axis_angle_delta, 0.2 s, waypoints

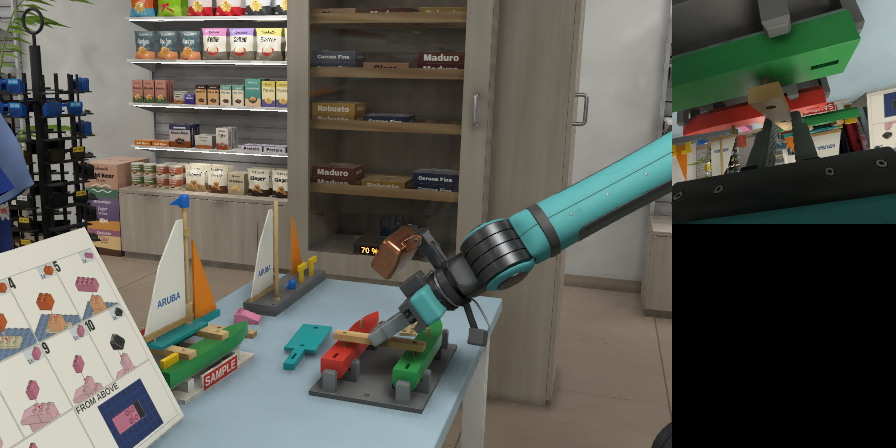R 573 58 844, 76 -12 -64, 15 99 0, 19. Base. Camera 432 1148 1258, 19 -96 -21, -98 -19 1

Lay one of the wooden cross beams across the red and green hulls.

position: 0.0 0.0 -0.6; gripper: 0.1
